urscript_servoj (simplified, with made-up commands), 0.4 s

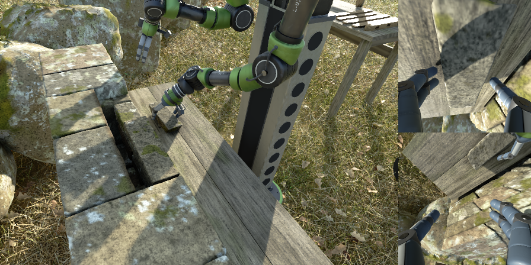R joints 6 -24 131 -43 -104 -72, 325 -334 927, 28 -13 -95, 49 87 2, 93, tips 0 -56 145, 12 55 147, -12 54 147. L joints -71 0 68 -59 -50 -66, 300 -175 703, 18 -33 -93, 98 6 17, 95, tips 0 56 146, 12 -57 147, -12 -56 147. Torso joints 693. Base. Camera 620 675 1389, -38 -65 -65, -88 46 5
right: servoj([0.1023, -0.4269, 2.2940, -0.7583, -1.8213, -1.2635])
right: rq_move(67)
right: set_thumb([0.000, -0.056, 0.145])
right: set_index([0.012, 0.055, 0.147])
right: set_middle([-0.012, 0.054, 0.147])
left: servoj([-1.2439, 0.0083, 1.1801, -1.0362, -0.8742, -1.1542])
left: rq_move(63)
left: set_thumb([0.000, 0.056, 0.146])
left: set_index([0.012, -0.057, 0.147])
left: set_middle([-0.012, -0.056, 0.147])
set_torso([0.693])
set_base([0.000, 0.000, 0.0000])

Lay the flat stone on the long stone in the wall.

right: set_middle([-0.012, 0.055, 0.146])
left: servoj([-1.1933, 0.0214, 1.1694, -0.9325, -0.8231, -1.2335])
left: set_index([0.012, -0.056, 0.147])
set_base([0.000, 0.000, -0.0003])
